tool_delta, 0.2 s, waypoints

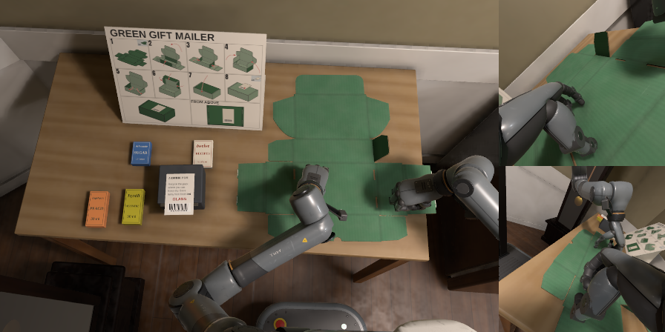R 390 1165 307, -6 99 -9, -100 -6 1, 2, tips 17 20 108, 23 32 83, 6 44 75, -13 40 67. L 166 1196 372, 1 100 0, -27 0 -96, 45, tips 17 -5 122, 27 -89 123, 6 -44 75, -13 -40 67. Base. Camera 1213, -1 94 35, 100 2 0

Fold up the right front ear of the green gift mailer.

R535492525505508501500t500500500i500500501m500500500r500500500 L499500513502500499485t504490501i500500499m500500500r500501501 B500500500
